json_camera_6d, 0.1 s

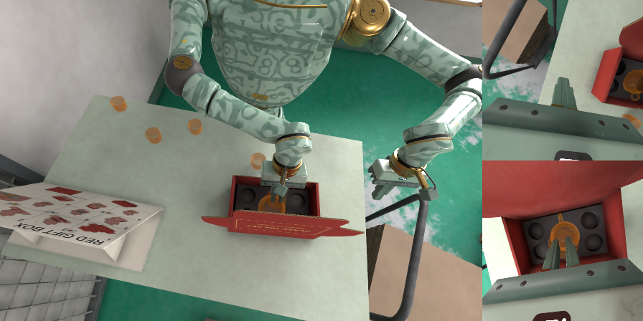R 102 104 667, -5 71 70, -100 -8 0, 12. L 375 94 651, -6 65 75, -100 -9 0, 0. Base. Camera 771, 4 -43 -90
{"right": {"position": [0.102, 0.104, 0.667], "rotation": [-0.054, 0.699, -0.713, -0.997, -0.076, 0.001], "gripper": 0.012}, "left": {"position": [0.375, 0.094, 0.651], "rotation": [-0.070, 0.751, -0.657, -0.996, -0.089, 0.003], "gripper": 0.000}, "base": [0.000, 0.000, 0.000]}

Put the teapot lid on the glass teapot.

{"right": {"position": [0.101, 0.111, 0.674], "rotation": [-0.054, 0.699, -0.713, -0.997, -0.077, 0.001], "gripper": 0.000}, "left": {"position": [0.375, 0.094, 0.651], "rotation": [-0.070, 0.751, -0.657, -0.996, -0.089, 0.003], "gripper": 0.000}, "base": [0.000, 0.000, 0.000]}
